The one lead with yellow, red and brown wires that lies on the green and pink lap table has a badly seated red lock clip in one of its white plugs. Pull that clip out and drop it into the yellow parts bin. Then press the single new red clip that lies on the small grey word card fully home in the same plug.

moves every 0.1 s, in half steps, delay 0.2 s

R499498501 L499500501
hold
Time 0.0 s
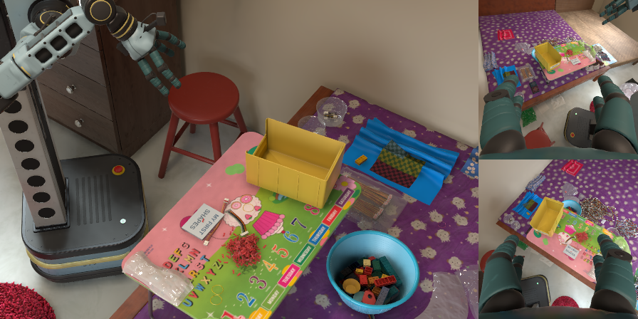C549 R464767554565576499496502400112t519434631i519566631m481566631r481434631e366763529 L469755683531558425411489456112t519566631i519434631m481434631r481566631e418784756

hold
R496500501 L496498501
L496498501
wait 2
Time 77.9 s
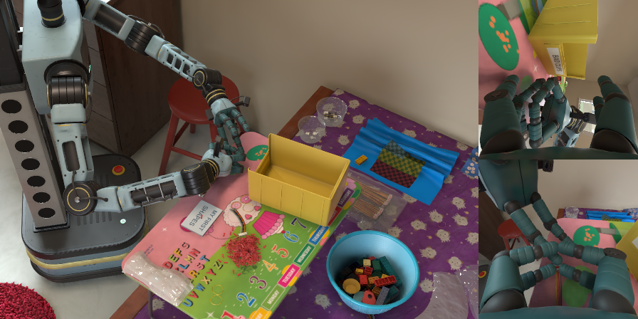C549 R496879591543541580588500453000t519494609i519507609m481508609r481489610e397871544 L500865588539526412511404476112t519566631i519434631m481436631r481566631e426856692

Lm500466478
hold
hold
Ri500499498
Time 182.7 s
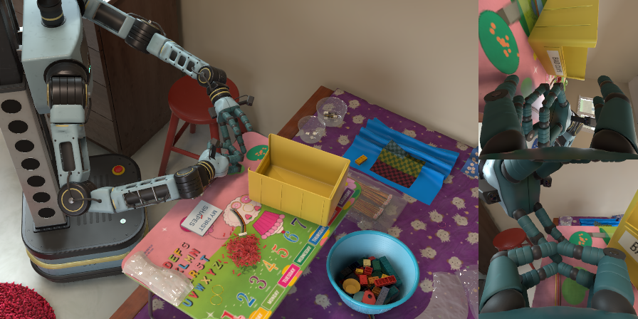C549 R496876589551531580584500446000t519491608i519508608m481507611r481492611e393874546 L502865589536527411511404475112t519566631i519434631m481435632r481566631e427853691

hold
Lm500473482
hold
hold
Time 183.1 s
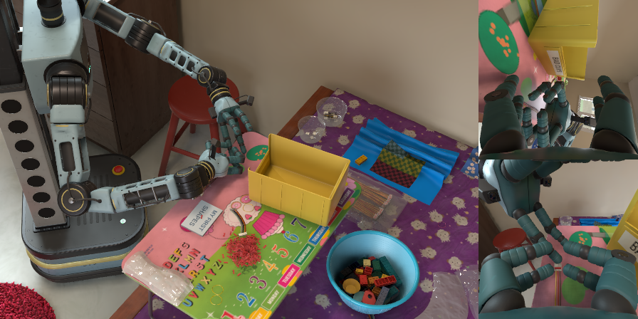C549 R496876589551531580584500446013t519485609i519514609m481514609r481486609e393874546 L502865589536527411511404475112t519566631i519434631m481434632r481566631e427853691

R500504503 Lm500472482
R501508504501500499500
R503512506
R503512506503500497500
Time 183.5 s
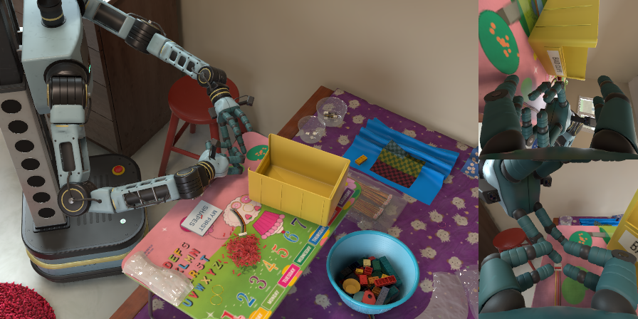C549 R496877589551531580584500446013t519485609i519514609m481514609r481486609e393874546 L502865589536527411511404475112t519566631i519434631m481435631r481566631e427853691

R503510506
R501506504
hold
hold
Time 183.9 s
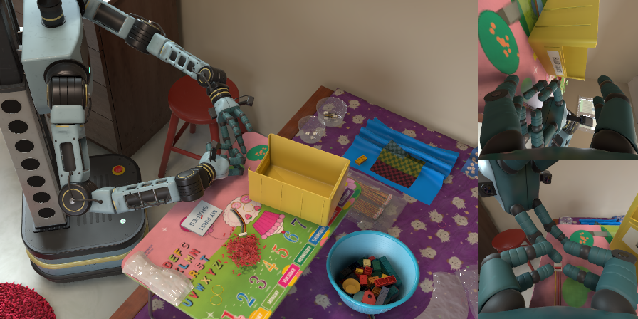C549 R497878590552529581584500446013t519485609i519514609m481514609r481486609e393875547 L502865589536527411511404475112t519566631i519434631m481435631r481566631e427853691

hold
Rt500505500i500495500m500495500r500505500 Lm500471482
R500500503
Rt500505500i500495500r500505500
Rt500505500i500495500m500495500r500505500
R500500500t500505500i500495500m500495500r500505500
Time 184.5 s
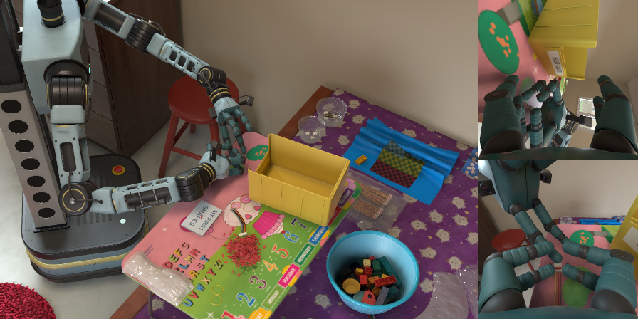C549 R497878590552529581584500446005t519489609i519511609m481511609r481489609e393875547 L502865589536527411511404476112t519566631i519434631m481434631r481566631e427853691

Rt500505500i500495500m500495500r500505500
Rt500501499i500498498m500498498r500502498 Lm500472483
Rt500501498i500497497m500497497r500504496
Rt500500498i500499497m500498497r500503496
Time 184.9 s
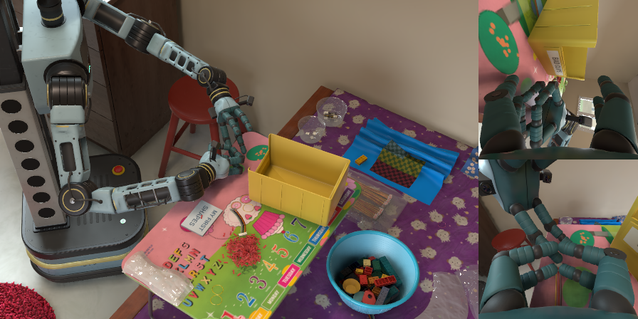C549 R497878590552529581584500446000t519494610i519507610m481508610r481491611e393875547 L502865589536527411511404476112t519566631i519434631m481434631r481566631e427853691

Rr500503497
Ri500499499r500503498
Lm500472481
Rm500494502r500506502
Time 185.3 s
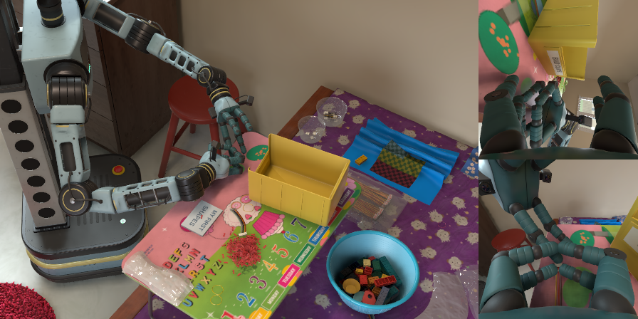C549 R497878590552529581584500446000t519493608i519507608m481509609r481491609e393875547 L502865589536527411511404475112t519566631i519434631m481434632r481566631e427853691

hold
Lm500472481
Rm500495499 Lm500472481
Lm500472480
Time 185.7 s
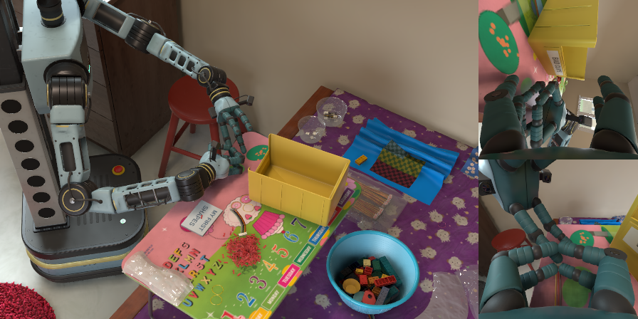C549 R497878590552529580584500446000t519493608i519507608m481507612r481492612e393875547 L502865589536527411511404475112t519566631i519434631m481434632r481566631e427853691

hold
Rr499505498 L500512500
hold
L500510503m500471482
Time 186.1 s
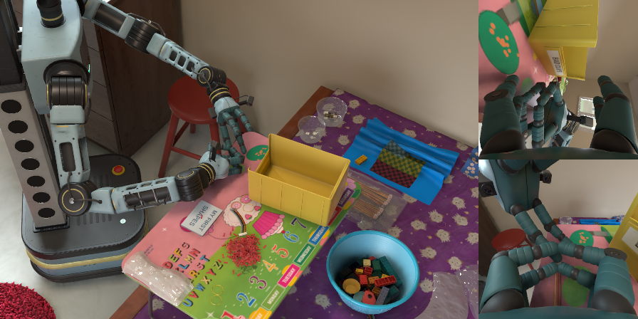C549 R497878590552529580584500446000t519493608i519507608m481507613r481492613e393875547 L502865589537527411511404475112t519566631i519434631m481435630r481566631e427853691

hold
Lm500471483
hold
Lm500472483
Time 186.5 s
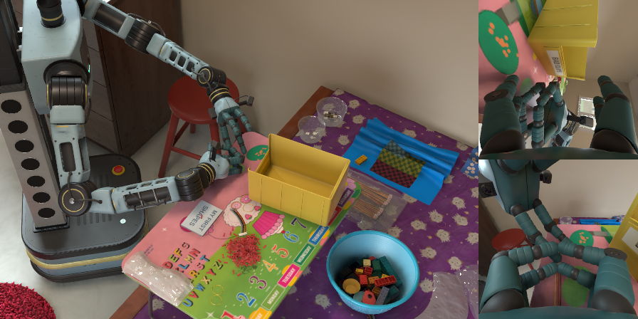C549 R497878590552529580584500446000t519493608i519507608m481507612r481493613e393875547 L502865589537527411511404475112t519566631i519434631m481434630r481566631e427853691

hold
hold
hold
R500502503
hold
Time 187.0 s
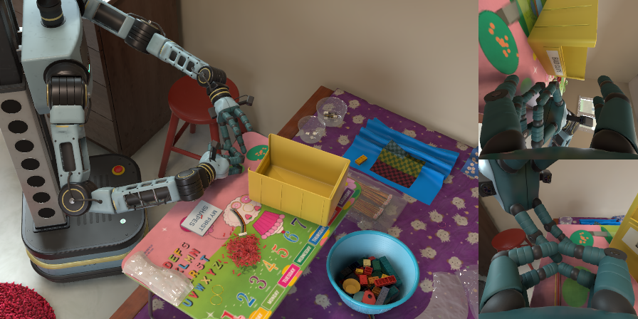C549 R497878590552529580584500446000t519493608i519507608m481507612r481493613e393875547 L502865589537527411511404475112t519566631i519434631m481434631r481566631e427853691

hold
Rm500497499r500503499
Ri500499500m500499500r500501500 L500512503
Rt500499500i500501500m500501500r500499500
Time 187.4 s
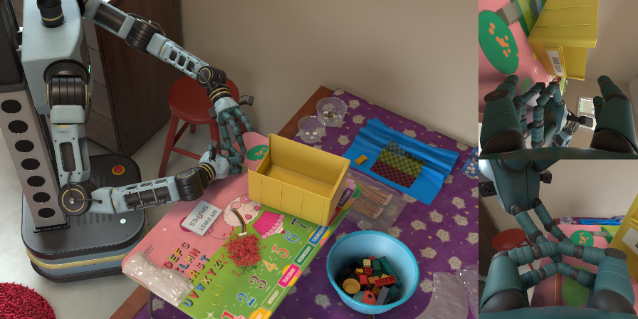C549 R497878590552529580584500446000t519493608i519507608m481507612r481493613e393875547 L502865589536527411511404475112t519566631i519434631m481434631r481566631e427853691

Rt500496500i500504500m500504500r500496500
Rt500494500i500506500m500506500r500494500
Rt500494500i500506500m500511498r500488498
Rm500509497r500489497
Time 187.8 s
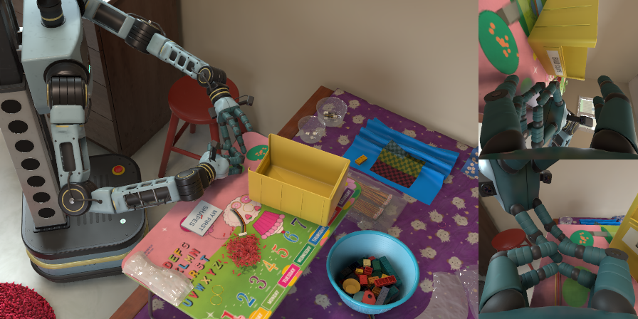C549 R497878590552529580584500446001t519491608i519509609m481508612r481492612e393875547 L502865589536527411511404475112t519566631i519434631m481434631r481566631e427853691

R501500501i500503500m500504497r500494496
Rt500499501m500500498r500500498
Rm500498499r500503499
hold
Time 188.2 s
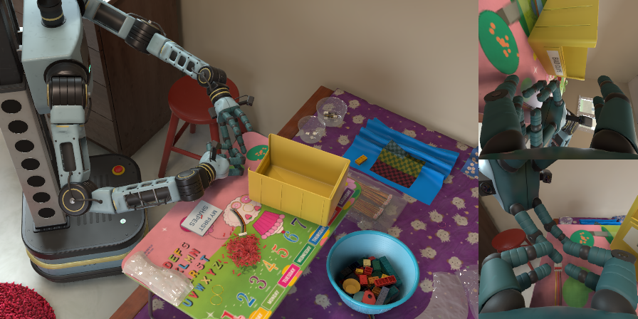C549 R497878590552529581584500446012t519486608i519514609m481516610r481482609e393875547 L502865589536527411511404475112t519566631i519434631m481434631r481566631e427853691

hold
R497492500
R497486497497500503500
R495484491487500509500
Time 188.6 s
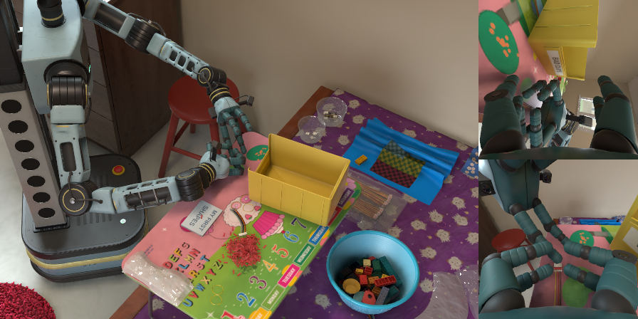C549 R497878590552529581584500446013t519486609i519515609m481515609r481485609e393875547 L502865589536527411511404475112t519566631i519434631m481434631r481566631e427853691

R491488484474500516500 L500506503
R487490480465500521500 L501476504
R484490477462500524500 L502448509503500494500m500472482
R484488480462500524500 L502450514509504483500m500476484
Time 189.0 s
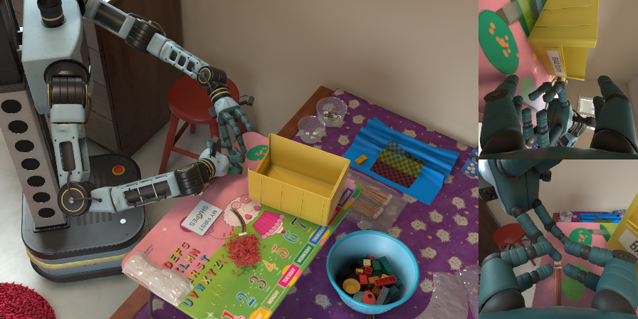C549 R496876588549543576584500446013t519486609i519515609m481515609r481485609e394869541 L502864589536527411511404475112t519566631i519434631m481430629r481566631e428853691

R482486481464500523500 L499468520515508469500m500508506
R485488484467500520500 L500490524523512457500m500522514
R489492485474500516500 L502498528526514452500m500524515
L502500528529516449500m500517509
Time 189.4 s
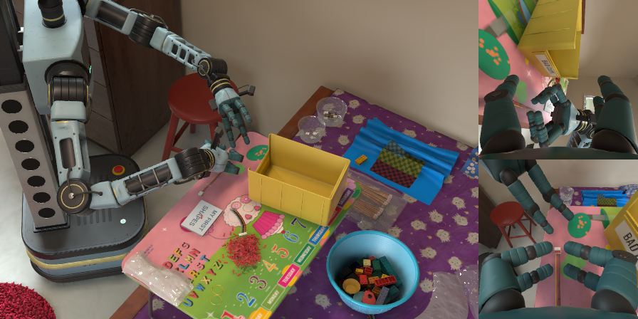C549 R493875584541565564584500446013t519486609i519515609m481515609r481485609e397858534 L503858592537529412496406467112t519566631i519434631m481417622r481566631e430850696

R494498497 L503502530529516446500
R497498500499500501500 L502502528529514446500
L500506527529514446500
L505512523530514447500
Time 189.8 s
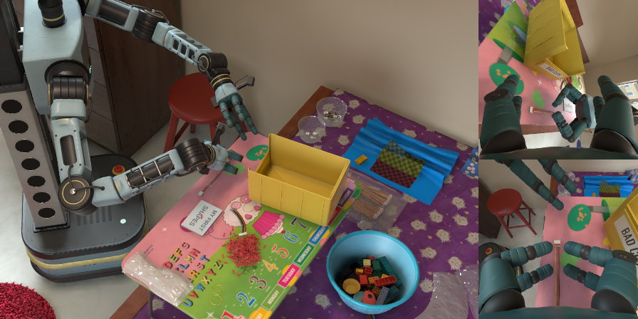C549 R492875582539570560584500446013t519486609i519515609m481515609r481485609e399855533 L504858596539532414463420453112t519566631i519434631m481433631r481566631e431849701

L508520517530516447500
L512526510530516447500
L512532508529514446500
L513534505528514447500
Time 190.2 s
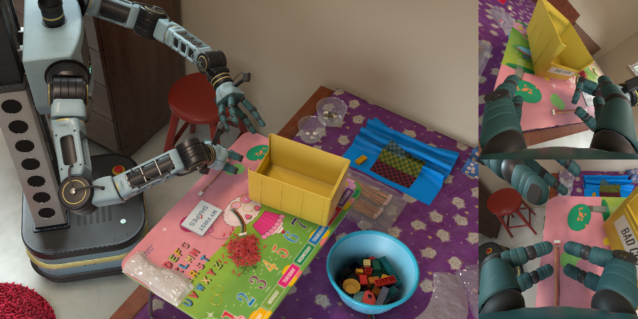C549 R492875582538571559584500446013t519486609i519515609m481515609r481485609e399854533 L506862600543534416436446445112t519566631i519434631m481434631r481566631e432849703

L511534506529514449500
L511530506527512453500
L511526506523512457500
L508520506518510467500
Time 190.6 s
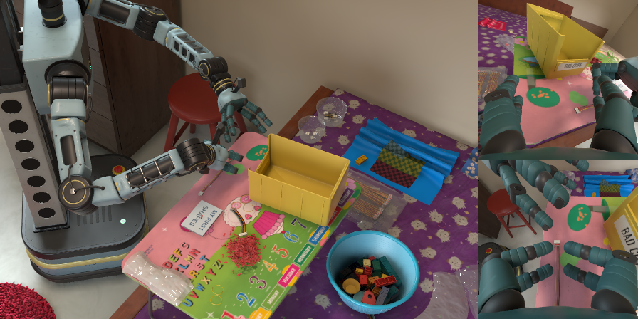C549 R492875582538571560584500446013t519486609i519515609m481515609r481485609e399854533 L508867600546535418420475445112t519566631i519434631m481434631r481566631e431849703

L506516503515506475500
L503508503508502485500
hold
hold
